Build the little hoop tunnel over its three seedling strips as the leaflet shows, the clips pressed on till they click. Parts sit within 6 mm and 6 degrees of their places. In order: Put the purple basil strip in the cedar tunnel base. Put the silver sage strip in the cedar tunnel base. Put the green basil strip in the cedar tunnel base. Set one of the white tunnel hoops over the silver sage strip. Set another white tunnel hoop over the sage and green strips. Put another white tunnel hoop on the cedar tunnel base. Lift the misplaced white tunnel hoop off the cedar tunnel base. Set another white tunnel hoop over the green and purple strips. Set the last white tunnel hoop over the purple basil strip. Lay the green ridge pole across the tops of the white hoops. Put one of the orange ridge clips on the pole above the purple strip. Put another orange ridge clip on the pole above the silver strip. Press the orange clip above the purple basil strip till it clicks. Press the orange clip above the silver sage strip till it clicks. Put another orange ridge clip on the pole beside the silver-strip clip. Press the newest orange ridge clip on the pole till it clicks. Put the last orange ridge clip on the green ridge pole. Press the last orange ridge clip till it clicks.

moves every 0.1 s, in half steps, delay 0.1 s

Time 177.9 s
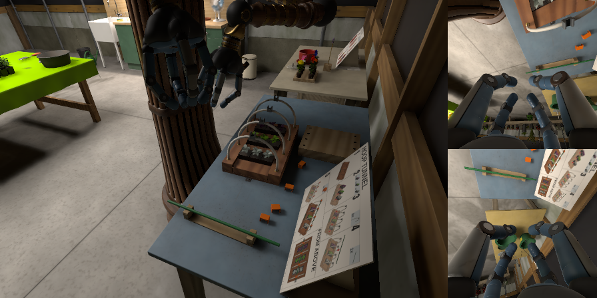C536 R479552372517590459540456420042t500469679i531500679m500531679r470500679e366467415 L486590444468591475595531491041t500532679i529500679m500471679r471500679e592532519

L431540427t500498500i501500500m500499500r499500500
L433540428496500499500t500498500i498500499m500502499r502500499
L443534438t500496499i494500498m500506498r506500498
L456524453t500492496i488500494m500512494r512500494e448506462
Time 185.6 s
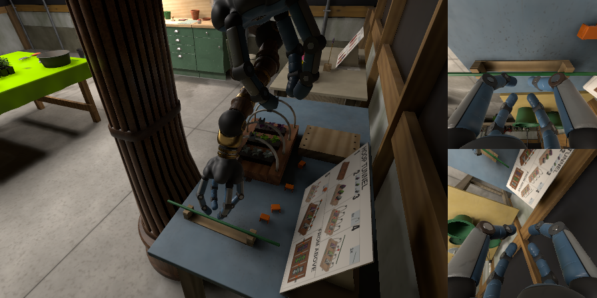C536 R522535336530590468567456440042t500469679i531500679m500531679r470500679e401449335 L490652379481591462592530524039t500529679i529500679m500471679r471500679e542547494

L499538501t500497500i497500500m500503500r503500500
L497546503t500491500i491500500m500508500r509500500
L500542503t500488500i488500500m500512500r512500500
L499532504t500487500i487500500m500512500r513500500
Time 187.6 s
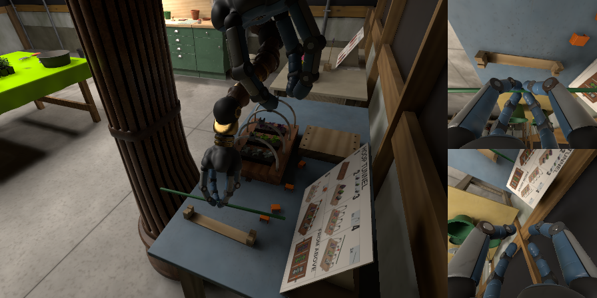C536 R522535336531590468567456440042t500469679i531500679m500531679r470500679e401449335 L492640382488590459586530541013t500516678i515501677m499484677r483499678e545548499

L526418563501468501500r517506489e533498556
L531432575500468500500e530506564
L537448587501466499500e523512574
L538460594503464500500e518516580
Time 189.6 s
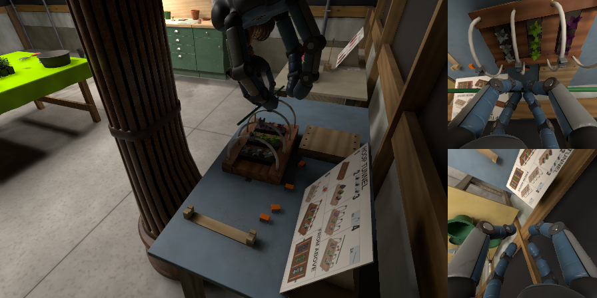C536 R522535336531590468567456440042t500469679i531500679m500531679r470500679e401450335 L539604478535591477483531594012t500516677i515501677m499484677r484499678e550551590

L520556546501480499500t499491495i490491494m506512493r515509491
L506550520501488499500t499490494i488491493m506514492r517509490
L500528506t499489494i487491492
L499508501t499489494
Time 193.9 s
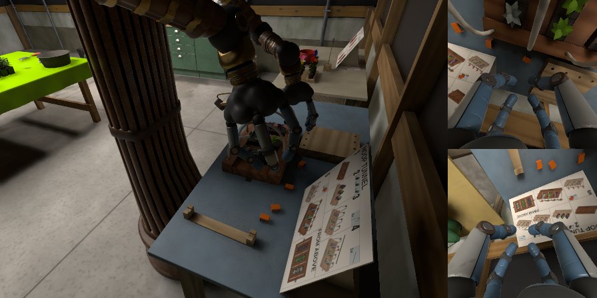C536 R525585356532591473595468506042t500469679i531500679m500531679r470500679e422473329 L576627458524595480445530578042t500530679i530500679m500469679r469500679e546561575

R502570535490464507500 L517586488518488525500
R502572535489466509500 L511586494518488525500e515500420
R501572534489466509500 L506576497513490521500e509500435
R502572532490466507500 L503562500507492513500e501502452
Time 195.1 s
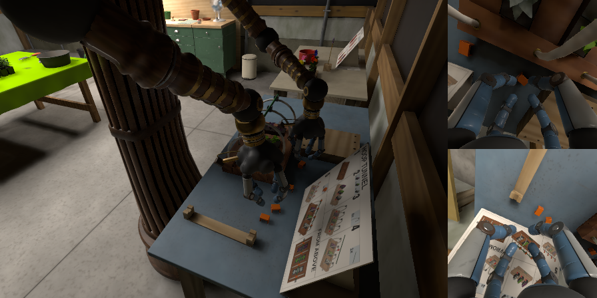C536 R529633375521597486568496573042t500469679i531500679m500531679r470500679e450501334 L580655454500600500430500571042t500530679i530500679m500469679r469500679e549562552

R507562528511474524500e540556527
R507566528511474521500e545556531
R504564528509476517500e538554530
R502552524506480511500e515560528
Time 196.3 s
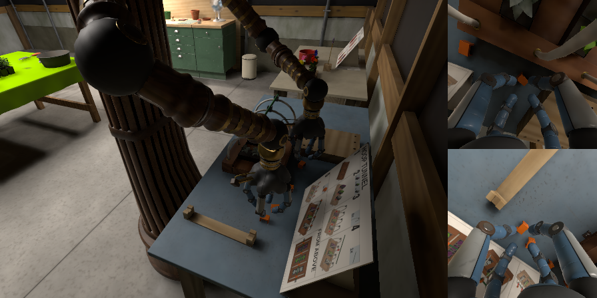C536 R530655384500600500544500590042t500469679i531500679m500531679r470500679e459521343 L580655454500600500430500571042t500530679i530500679m500469679r469500679e548562552

R500498503 L500498503
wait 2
R497516503 L500516503
R497536503499500499500 L499536504
R497544503 L497544503500498500500
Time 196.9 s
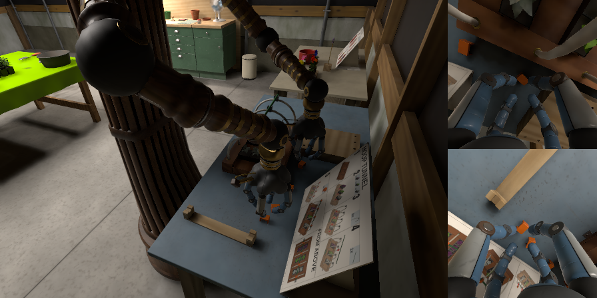C536 R530658384500600500544500590042t500469679i531500679m500531679r470500679e459524344 L580658455500600500430500571042t500530679i530500679m500469679r469500679e548563551

R499540501t500503500i497500500m500498500r503500500 L497540503t500497500i497500500m500502500r502500500
R499532501t500509500i492500500m500492500r508500500 L497532503t500491500i492500500m500508500r508500500
R499522501t500512500i488500500m500488500r512500500 L497520503t500488500i488500500m500511500r512500500
R499510501t500506500i494500500m500494500r505500500 L500508503t500497500i495500500m500506500r506500500
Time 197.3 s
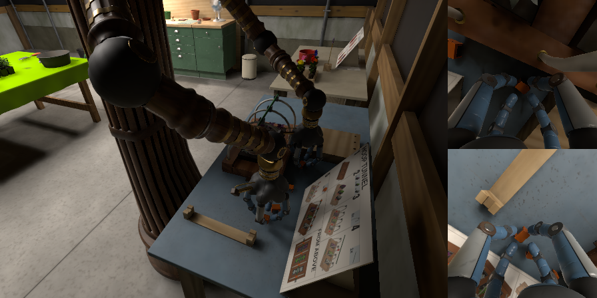C536 R530666384500600500544500590037t500472679i528500679m500529679r472500679e459528346 L580666455500600500429500570036t500527679i528500679m500471679r471500679e546565549

Rt500504498i493500497m500494497r507500497 Lt500496498i493500497m500506497r506500497
Rt500506495i487500492m500490493r513500492 Lt500493495i487500492m500510493r512500492
Rt500511493i480500488m500483490r521500488 Lt500487493i480500488m500517490r519500489
L499500501i480500489r520500489
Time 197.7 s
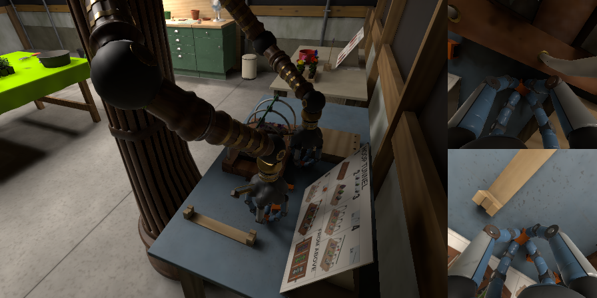C536 R530667384500600500544500590019t500480677i523500679m500519677r477500679e460529347 L580667455500600500429500570019t500519677i523500679m500481676r477500678e545565548

Rm500487493 Lt500491495m500513493
Rm500488493
Li481500489
hold
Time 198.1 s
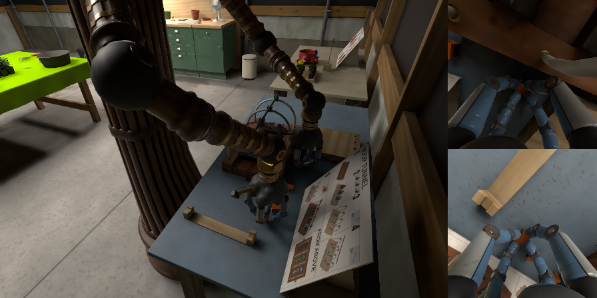C536 R530667384500600500544500590017t500481677i522500678m500518676r478500678e459529347 L580667455500600500429500570017t500518677i522500678m500482675r477500678e545565548

hold
L499482504500502500500
L499462504499506499500e515488514
L497436506494514495500e518486536
L495420511491522489500e514486555
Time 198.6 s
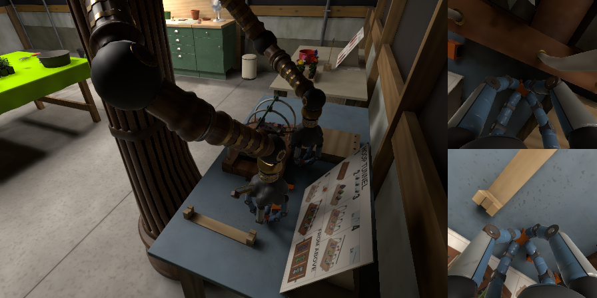C536 R530667384500600500544500590017t500481677i522500678m500518676r478500678e459529347 L580663455501600499430501572017t500518677i522500678m500482675r477500678e547564550

L493418519488524483500e506488566
L494422524487524479500e501488572
L490428529487524479500
L488432533488524478500
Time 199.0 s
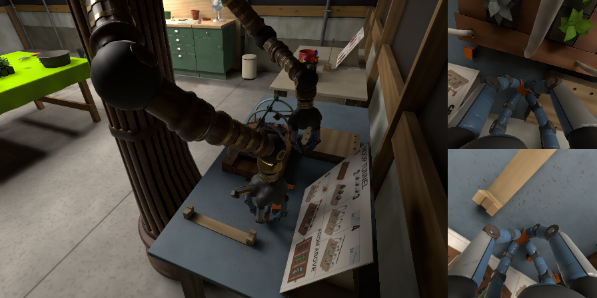C536 R530667384500600500544500590017t500481677i522500678m500518676r478500678e459529347 L580646458512599490445515582017t500518677i522500678m500482675r477500678e548562566

L488436539491524478500
L486438547494526478500
L482442560499528480500e509458578
L480446571505528483500e516446576
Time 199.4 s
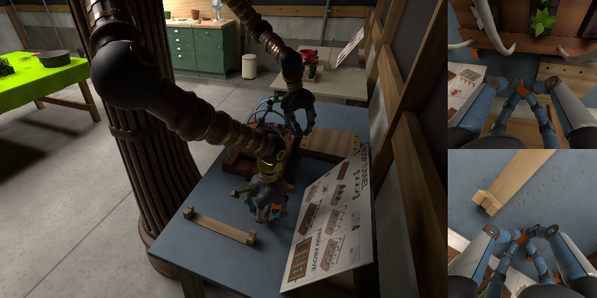C536 R530667384500600500544500590017t500481677i522500678m500518676r478500678e459529347 L578632465526594479465530589017t500518677i522500678m500482675r477500678e546558584

L478452578512530487500
Ri480499489r521500488 L477460583515530492500m500512494
L478464584518530495500
L477466583520530499500
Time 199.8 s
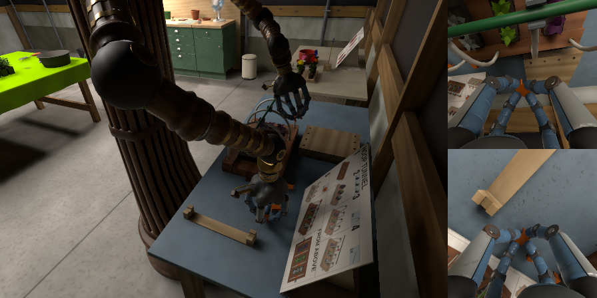C536 R530667384500600500544500590017t500481677i522500678m500518676r478500678e459529347 L573621482531592478489526596017t500518677i522500678m500482676r477500678e549545601

L478468578520528505500
L481470573523526511500
L484472570523526516500
L485472566520524519500
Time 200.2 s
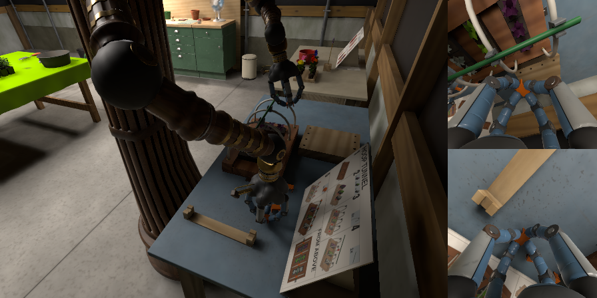C536 R530667384500600500544500590017t500481677i522500678m500518676r478500678e460529347 L569614499526596486509512599017t500518677i522500678m500482676r477500678e553529612

Rt500508495m500489494 L485472568518524522500
L482476571516524524500
L480484580513526521500
L480494583510524518500
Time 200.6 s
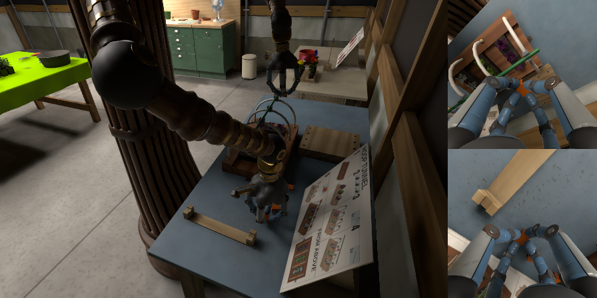C536 R530667384500600500544500590017t500481676i522500678m500518676r478500678e460529347 L565609514510599495527502596017t500518677i522500678m500482676r477500678e556513619

L485512560506518514500
L491528533503512508500
R497500500500502500500 L498524511
R499500499 L499508501501502501500
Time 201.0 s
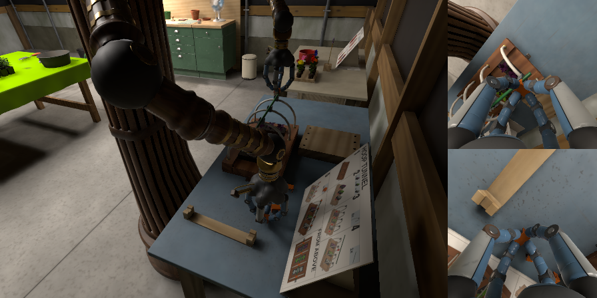C536 R530667384500600500544500590017t500481676i523500678m500518676r478500678e459529347 L561611528500600499540501592017t500518677i522500678m500482676r477500678e552506626

hold
hold
hold
hold
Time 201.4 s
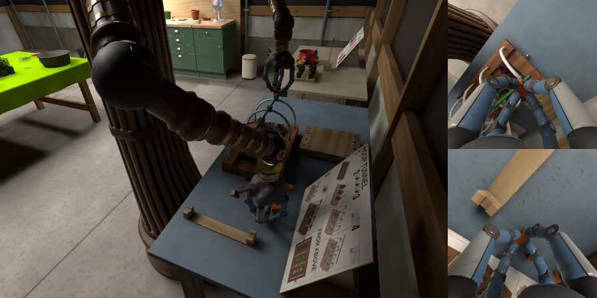C536 R530667384500600500545500589017t500481676i523500678m500518676r478500678e459529347 L562613528499600500541500591017t500518677i522500678m500482676r477500678e552506625

L497498500
L496498499
hold
hold
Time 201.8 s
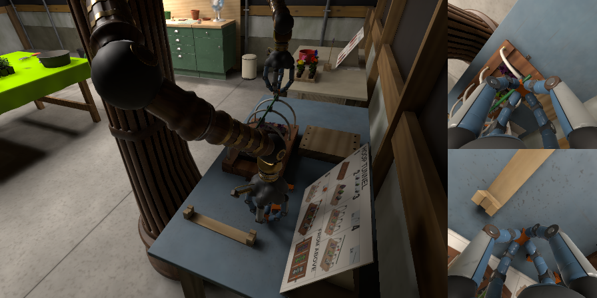C536 R530667384500600500545500589017t500481676i523500678m500518676r478500678e459529347 L561612528499600500541500591017t500518677i522500678m500482676r477500678e552506625

hold
L497506500
L499512499499500501500
L499514499
L499512501
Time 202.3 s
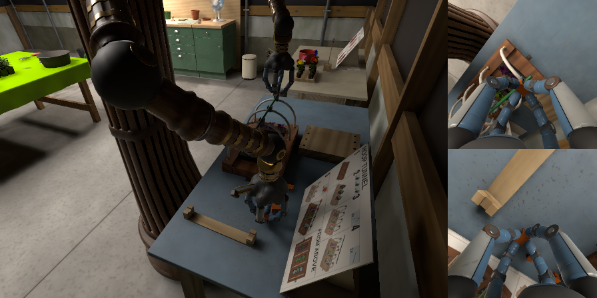C536 R530667384500600500545500589017t500481676i523500678m500518676r478500678e459529347 L561614527498600499541501591017t500518677i522500678m500482676r477500678e552507625

L499512501
L497512500
Rt500507496i480500488r521499487
hold
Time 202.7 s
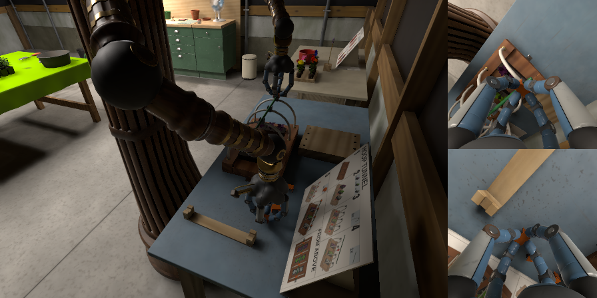C536 R530667384500600500545500589017t500481676i523500678m500518676r478500678e459529347 L561617527498600499541501591017t500518677i522500678m500482676r477500678e552509625

hold
Lt500496498i490500495m500506497r510500495
Lt500501500i499500500m500501500r501500500
Li501500500m500499500r499500500
Lt500501500i501500500m500498500r499500500
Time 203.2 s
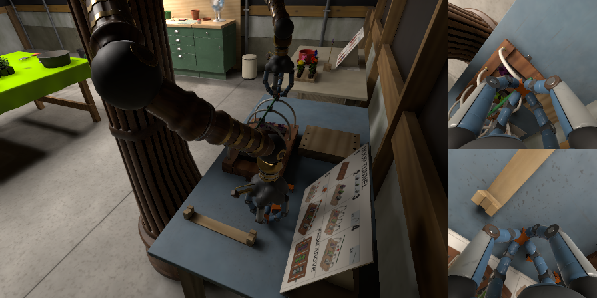C536 R530667384500600500545500589017t500481676i523500678m500518676r478499678e459529347 L561617527498600499541501591019t500520677i523500679m500481676r476500679e552509625

Lt500502499i502500499m500498499r498500499
Lt500503499i502500499m500497499r498500499
Lt500503500i503500500r497500500
Lt500503501m500497501r498500500
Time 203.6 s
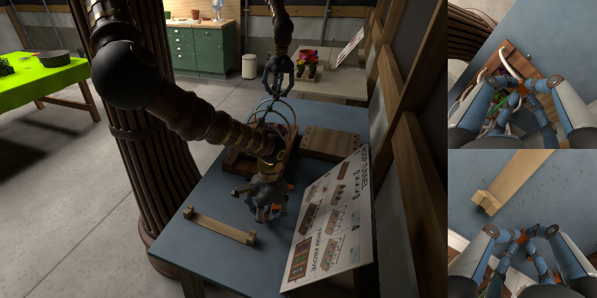C536 R530667384500600500545500589017t500481676i523500678m500518676r478499678e459529347 L561617527498600499541501591024t500522676i525500678m500479675r474500678e552509625

L497494500t500503502i501500501m500497503r500500501
L497488500t500503502m500496503
L499484501t500498501i495500500m500500502r504500500
L499484501t500491501i490500500m500507501r509500500e510482495
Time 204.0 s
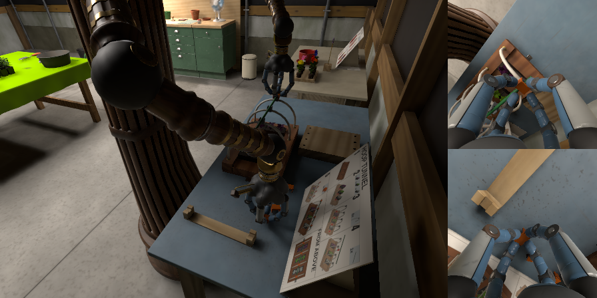C536 R530667384500600500545500589017t500481676i523500678m500518676r478499678e459529347 L561616527498600499541501591031t500526678i527500679m500475678r473500679e552509625

L497486500t500489500i488500500m500511500r512500500e510486493
Rm500490494r521500488 L499492499t500490500i489500500m500512500r512500500e507496493
L499496499501500499500i494500500m500506500r506500500e505502494
Lt500499500i497500499m500502499r502500499
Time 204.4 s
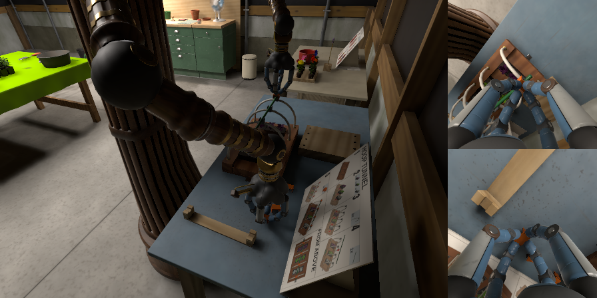C536 R530667384500600500545500589017t500481676i523500678m500518676r478500678e459529347 L561614527499600500541501591009t500514679i515500680m500485679r485500679e553506625

Lt500496498i493500497m500506497r506500497
L497498500501500499500t500499500i499500500m500502500r502500500
hold
L497500500
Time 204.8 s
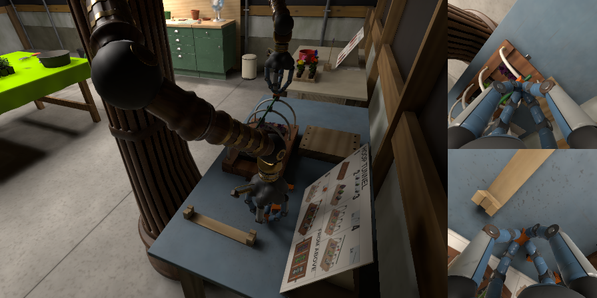C536 R530667384500600500545500589017t500481676i523500678m500518675r478500678e459529347 L561613527500600501541500591006t500512679i513500679m500487679r487500679e553506624

L497502500
L497502500i499500499
L497502500
L497504500
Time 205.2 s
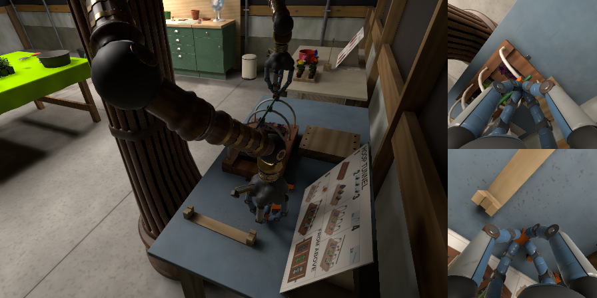C536 R530667384500600500545500589017t500481676i523500678m500518675r478500678e459529347 L561614527500600501541500591006t500513679i513500679m500487679r487500679e553506624

L497506500
Rm500491495 L499506501
L499506501
L499510501
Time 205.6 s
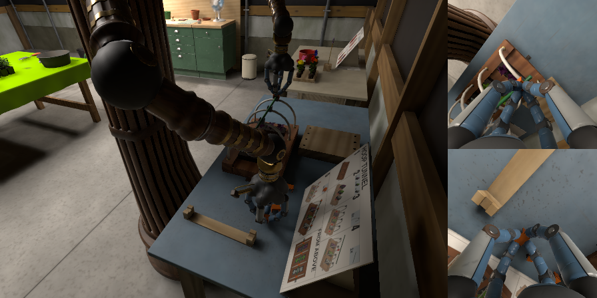C536 R530667384500600500545500589017t500481676i523500678m500518675r478500678e459529347 L561615527500600501541500591006t500513679i513500679m500487679r487500679e553507624

L497514500
L499516501
L497516503r501500500
L497516503i499500501
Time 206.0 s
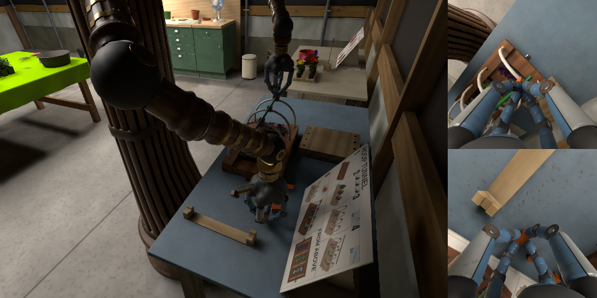C536 R530667384500600500545500589017t500481676i523500678m500518675r478500678e459529347 L561615527500600500541500591006t500512679i512500678m500487680r489500678e553507624

Li500500501
Lm500501499r499500501
hold
Lr498500502
Li502500502
hold
hold
Li503501502r497501502
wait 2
Li504500502r496500502
Li504500503r496500503
R499496501 Lt500501499i506500503m500500499r494500503
R500484503t500507497i479499488m500491496e508488497 L499506501t500507499i513500503m500495499r487500503
R499468504499500499500 L499496501t500510500i519500502m500491499r482500502
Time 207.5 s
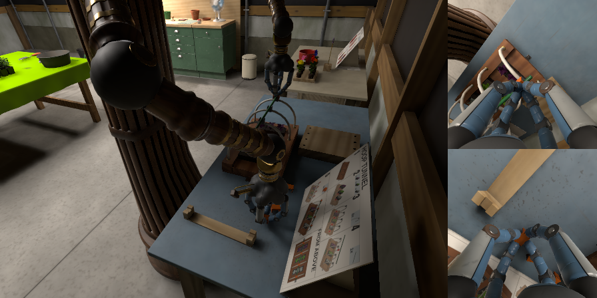C536 R530667384500600500545500589017t500481676i523500678m500518675r478500678e459529347 L561615527500600501541500591008t500513679i511500678m500486680r489500678e553508624

R498444511497498494500 L497484500i520500503m500492500r480500503
R494422521495498487500 L496472502499500499500r487500501
R488410536491498478500 L501462517498494490500t500501500i500500499r500500499
R486412550488498472500 L507458537499488480500i494500499r506500499
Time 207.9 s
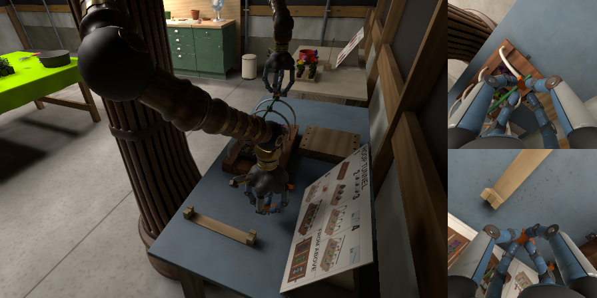C536 R530656387505600497544500590017t500481677i523500678m500518676r478500678e456523342 L562613527500600500541500591025t500523679i529500680m500478679r471500680e553506625

R486416564489498471500 L515476560499484475500
R488422571491498469500 L521500574499480472500i496500499
R491426577495498473500 L527522586499476472500
R492430578499498480500 L530532591499474475500
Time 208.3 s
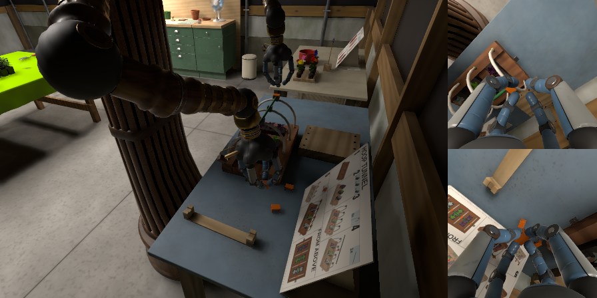C536 R528637399526596489542498591017t500481677i523500678m500518676r478500678e446521339 L565608539517599500530494595026t500523679i524500679m500477679r476500679e542503636

R492432578504498493500 L528542593498474476500
R492432578507498504500e540494507 L527550588498476479500
R492432578509498514500e565480509 L520554569498480482500
R492432578511498524500e581478516 L511554544497484483500
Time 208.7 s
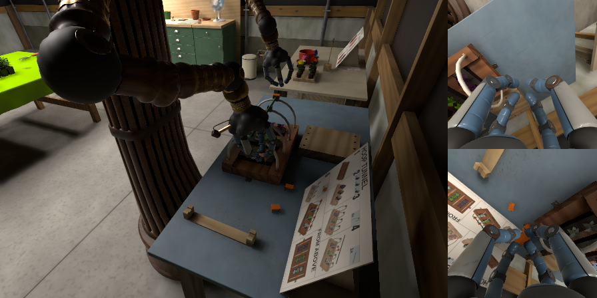C536 R527621416533594492541493591017t500481677i523500678m500518676r478500678e448523340 L573616558533594504510493599026t500523679i523500679m500477679r477500679e523507647

R495434581509498531500 L503538520
R495440584507498534500 L499516504500498494500
R494466585504496531500
R491498582502498527500
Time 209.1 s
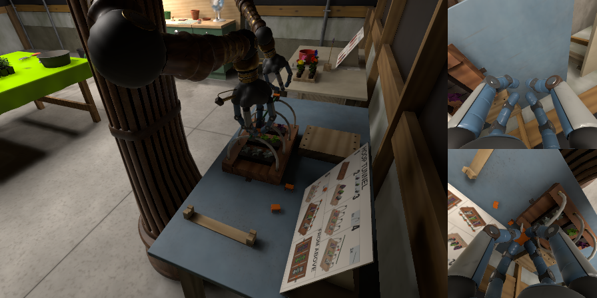C536 R526607433514599498541496591017t500481677i523500678m500518676r478500678e467519345 L575624564540591505502494600026t500523679i523500679m500477679r477500679e514514649

R492524558502498518500
R495538526
R495532506501500501500 L496496499
R494512497
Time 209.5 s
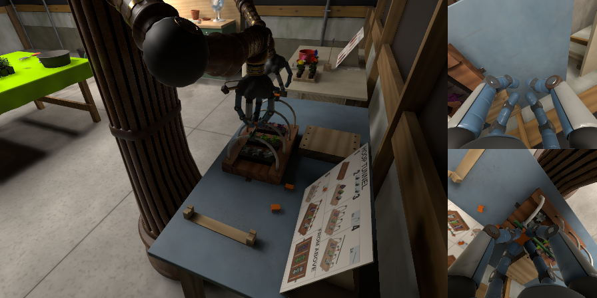C536 R525611446500600499540501592017t500481677i523500678m500518676r478500678e479524354 L575624565541591505502494600026t500523679i523500679m500477679r477500679e514515649

hold
hold
hold
hold
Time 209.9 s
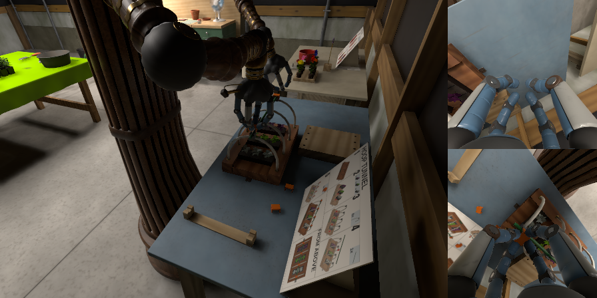C536 R524612446501600500540500592017t500481677i523500678m500518676r478500678e478525354 L575624564541591505502494600026t500523679i523500679m500477679r477500679e514515649

hold
R496500496
hold
hold
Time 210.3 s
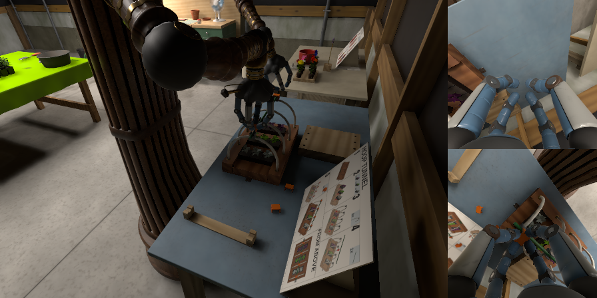C536 R525613445500600500540500592017t500481677i523500678m500518676r478500678e478525354 L575624565541591505502494600026t500523679i523500679m500477679r477500679e514514649

hold
R497506500501500501500
R497512500501502501500i479500488m499491495r521498488
R497514497
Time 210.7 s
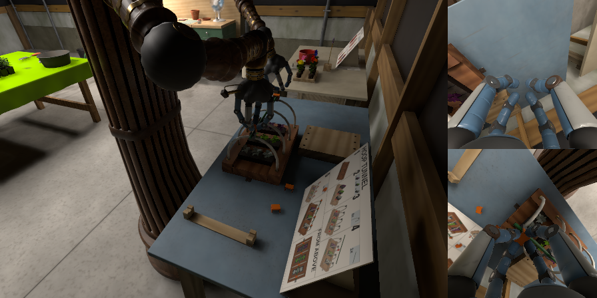C536 R524614445500600500540500592017t500481677i523500678m500518676r478500678e478526354 L575624565541591505502494600026t500523679i523500679m500477679r477500679e514515649

R496514499
R497512500
R497510500
R499506499
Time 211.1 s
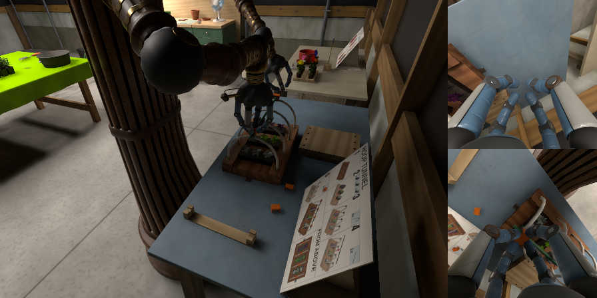C536 R524617446500600500541500591017t500481677i522500678m500518676r478499678e477527355 L575624564541591505502494600026t500523679i523500679m500477679r477500679e514514649

hold
hold
hold
Rt500504498i489500495m500496498r511500495
R496500499t500501500i499500500m500499500r501500500
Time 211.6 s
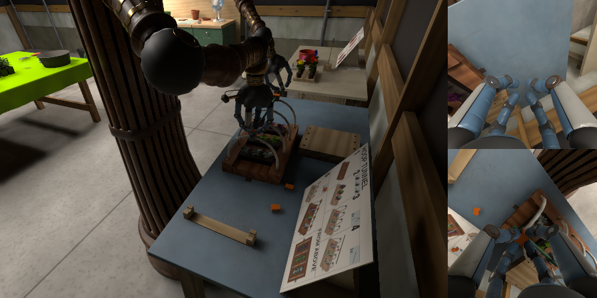C536 R525617445500600500541500591017t500481677i522500678m500518676r478499678e477527355 L575624565541591505502494600026t500523679i523500679m500477679r477500679e514514649

Rt500499500i501500500m500501500r499500500
Rt500498500i501500500m500501500r499500500
Rt500498499i502500499m500502499r499500499
Rt500497499i502500499m500503499r498500499
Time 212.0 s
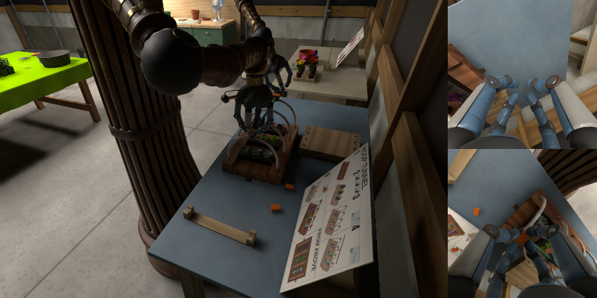C536 R524617445500600500541500591021t500479677i525500679m500519676r475499679e477527354 L575624565541591505502494600026t500523679i523500679m500477679r477500679e514515649

Rt500498500i503500499m500503500r498500499
Rt500498501i502500500
R499494499t500498502i500500501m500503502
R499488499t500497501i500500501m500504502r499501501
